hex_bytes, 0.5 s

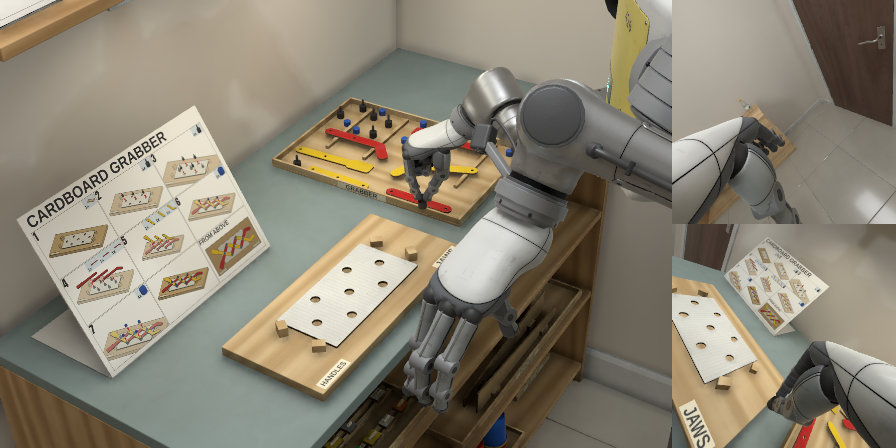R 116 1056 1577, -6 100 2, -98 -7 19, 0, tips 17 42 134, 18 58 136, 7 49 68, -11 46 60. L 95 679 742, 0 100 0, 72 0 70, 104, tips 9 10 133, 25 -112 135, 6 -113 135, -11 -113 131. Base. Camera 1159, -2 58 82, 100 4 0

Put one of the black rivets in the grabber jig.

D41AAA833811821566FFF8008008008008008008008008008008008008027F8803800800800000800800800800800800800800800800800800800800800
